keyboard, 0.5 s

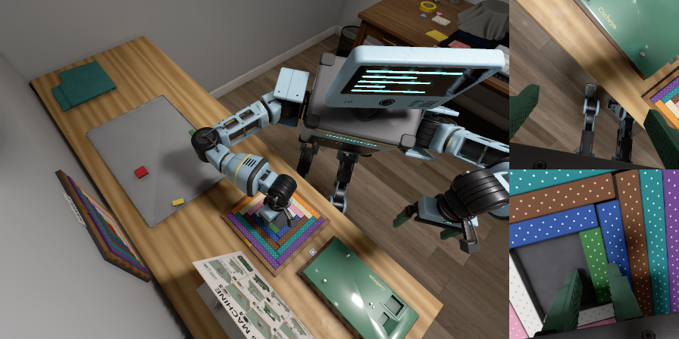R 84 908 357, -9 99 -8, -73 -12 -67, 28. L 451 653 236, 0 100 0, -97 0 26, 110. Base. Camera 948, 2 85 53, 100 -3 0

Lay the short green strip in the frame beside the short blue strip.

R> a50 r19 w65 i4 e1 l5
